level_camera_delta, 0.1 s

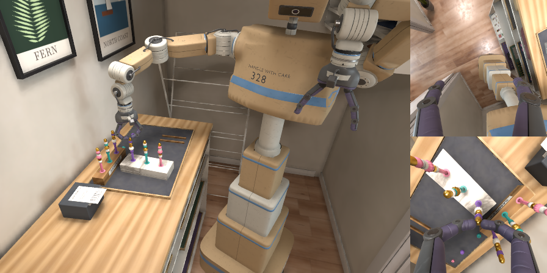R -312 636 942, 0 100 -1, -88 0 -48, 7, tips 0 -12 130, 0 11 131. L 340 321 611, 0 100 0, -82 0 57, 126, tips 0 75 146, 0 -74 147. Base. Camera 806, 2 54 84, 100 -4 0

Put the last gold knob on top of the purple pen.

R499502501500552500493t500522481i500467470 L500500500500500500500 B500500500
